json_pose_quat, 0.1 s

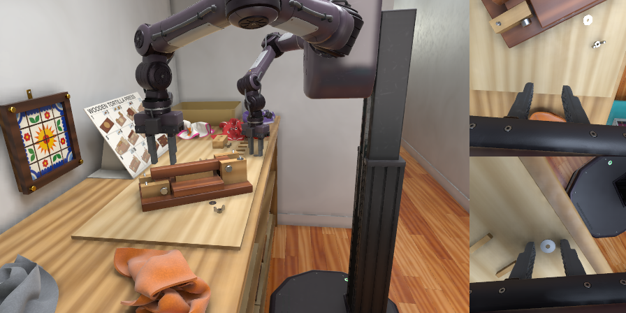R 321 -216 847, 0 0 -100, -86 50 0, 35. L 497 337 1009, 0 0 -100, -100 3 0, 40. Base. Camera 176 1091 1279, 17 -93 -32, -99 -16 -4
{"right": {"position": [0.321, -0.216, 0.847], "rotation": [0.000, 0.498, -0.867, -0.002], "gripper": 0.035}, "left": {"position": [0.497, 0.337, 1.009], "rotation": [0.000, 0.696, -0.718, 0.000], "gripper": 0.040}, "base": [0.000, 0.000, 0.000]}

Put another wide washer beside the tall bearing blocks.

{"right": {"position": [0.321, -0.215, 0.843], "rotation": [-0.001, 0.498, -0.867, -0.002]}, "left": {"position": [0.496, 0.337, 1.009]}}
